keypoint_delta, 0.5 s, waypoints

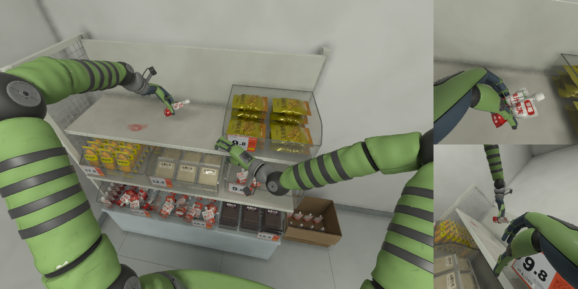R 26 583 515, -47 63 62, -49 -77 41, 59, tips 15 4 146, 23 78 144, 6 78 144. L -196 498 711, 56 82 -11, 12 -21 -97, 41, tips 15 -9 147, 23 -65 143, 6 -66 144. Camera 1648, 0 71 70, 100 0 0

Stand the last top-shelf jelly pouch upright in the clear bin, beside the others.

R465391559462487488471487475t500500500i500500500m500500500 L531499486500484476539469446t500496501i499502499m500501499
